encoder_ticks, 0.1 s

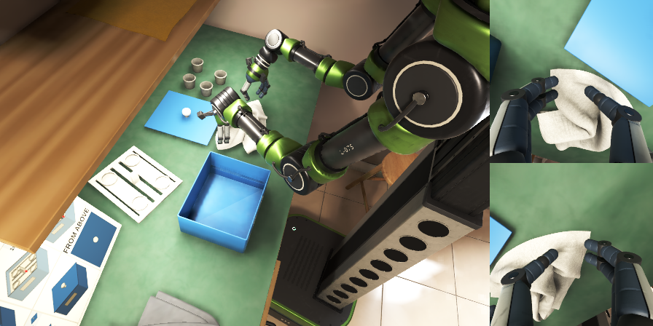R joints 16 8 79 39 -78 99, 531 -283 58, 1 0 -100, -52 -86 0, 40, tips 0 -29 145, 12 28 147, -12 28 147. L joints -26 14 69 22 -49 145, 542 -43 49, -1 0 -100, 62 -79 0, 39, tips 0 29 145, 12 -28 147, -12 -28 147. Torso joints 760. Base. Camera 183 618 934, 21 -54 -81, -88 -47 9
2235,2137,2952,2496,1159,3177,40,0,-29,145,12,28,147,-12,28,147,1747,2212,2836,2294,1493,3703,39,0,29,145,12,-28,147,-12,-28,147,760,0,0,2048

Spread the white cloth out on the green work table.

2227,2149,2878,2501,1230,3174,40,0,-29,145,12,27,147,-12,28,147,1742,2231,2762,2283,1558,3727,39,0,29,145,12,-27,147,-12,-27,147,760,0,0,2048
